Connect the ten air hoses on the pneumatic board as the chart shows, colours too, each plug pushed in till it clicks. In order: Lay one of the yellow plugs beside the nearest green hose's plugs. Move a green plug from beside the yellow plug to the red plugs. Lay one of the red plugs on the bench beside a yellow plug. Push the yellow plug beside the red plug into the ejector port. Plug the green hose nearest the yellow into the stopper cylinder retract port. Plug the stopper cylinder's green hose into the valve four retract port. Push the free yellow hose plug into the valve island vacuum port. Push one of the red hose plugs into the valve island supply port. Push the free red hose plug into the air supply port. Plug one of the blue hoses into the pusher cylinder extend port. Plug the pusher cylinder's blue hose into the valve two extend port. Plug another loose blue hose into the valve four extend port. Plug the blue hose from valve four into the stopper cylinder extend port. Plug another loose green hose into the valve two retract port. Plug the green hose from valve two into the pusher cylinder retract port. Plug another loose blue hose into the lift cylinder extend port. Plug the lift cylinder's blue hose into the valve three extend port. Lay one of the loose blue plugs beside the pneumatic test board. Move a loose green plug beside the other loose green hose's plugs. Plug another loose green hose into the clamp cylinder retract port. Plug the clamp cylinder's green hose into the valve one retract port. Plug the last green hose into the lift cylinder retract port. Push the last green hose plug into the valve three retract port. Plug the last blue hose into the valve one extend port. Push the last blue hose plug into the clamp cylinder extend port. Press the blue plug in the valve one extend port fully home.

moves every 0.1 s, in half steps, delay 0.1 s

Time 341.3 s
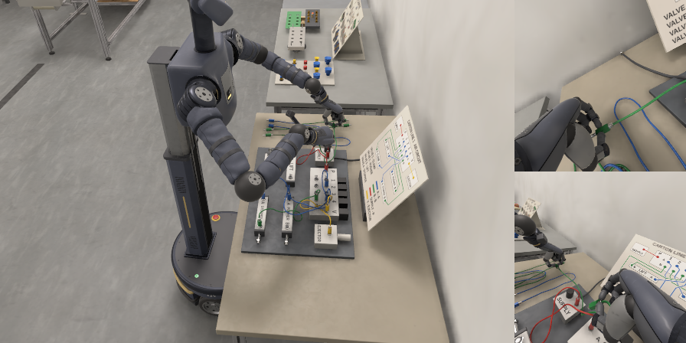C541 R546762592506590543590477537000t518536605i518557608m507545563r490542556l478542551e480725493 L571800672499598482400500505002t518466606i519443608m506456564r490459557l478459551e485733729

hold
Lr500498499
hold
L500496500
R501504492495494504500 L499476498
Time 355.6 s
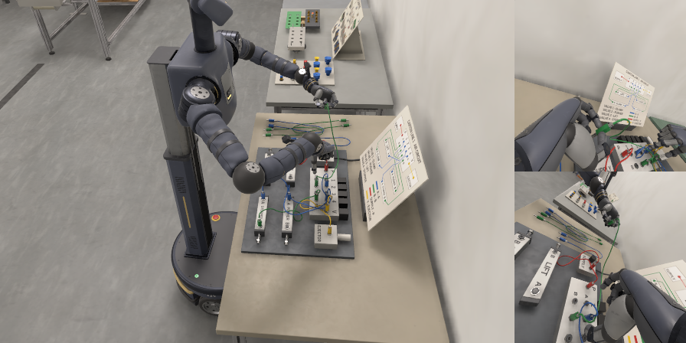C541 R542770573507600506545492589047t515504623i515590624m507543574r490540567l479539560e480710487 L557759647492534406400499508002t519466607i519443608m506455563r490457556l478458551e470730736

R517466562509518508500t500504496i500492488
R520470585516524511500t501510488i501488483
R523472600518528511500t501511484i501490485
R526472606518530511500t501510488i501491494e554522562
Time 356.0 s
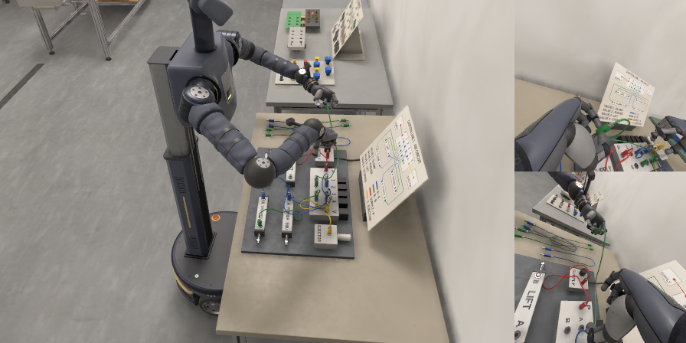C541 R546762587502599513557488581037t515509619i515580614m507543574r490540567l479539560e489711494 L557759647492534406400499508002t519466607i519443608m506455563r490457556l478458551e470730736

R527470608520532510500t501510494i501490499e552520566
R524472607522530509500t501510498i501493500
R523472606522530506500t501509499i501495500
R521472604522530506500t499497500i500499500r500500499
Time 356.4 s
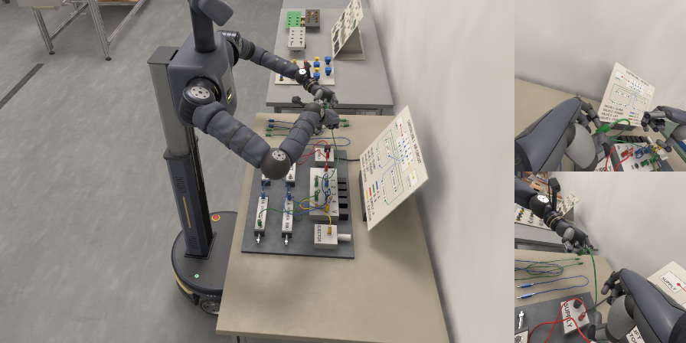C541 R550757608498597526573484566020t517521607i517570608m507543574r490540567l479539560e500716509 L557759647492534406400499508002t519466607i519443608m506455563r490457556l478458551e470730736

R521474600521528504500t499498500i500497499m500500498r500500498l500501498
R519478591520524503500t500500501i500498500m499500500r500500499l500501500
R516482573516520501500t501503500l500500501
R512486552512516499500t501504500m500500501r500500501
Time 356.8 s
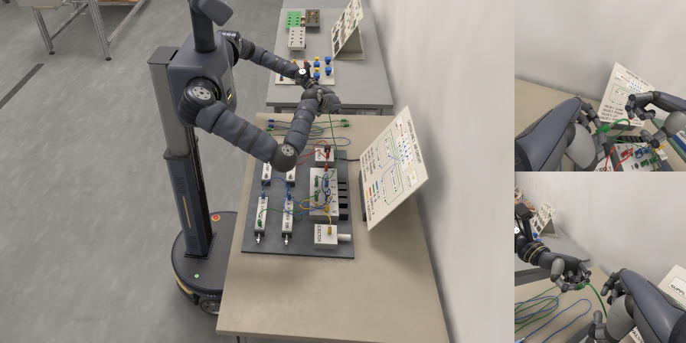C541 R556750634501591542587478545016t516524607i517566607m506543573r490540565l479540559e506725527 L557759647492534406400499508002t519466607i519443608m506455563r490457556l478458551e470730736

R507492530507510500500t500502499i500497499r500501500l500499500
R501496512t500502500i500499500r500500501
Rt500501499i500498499r500500499l500500499
Rt500501500i500501500r500500501l500501500
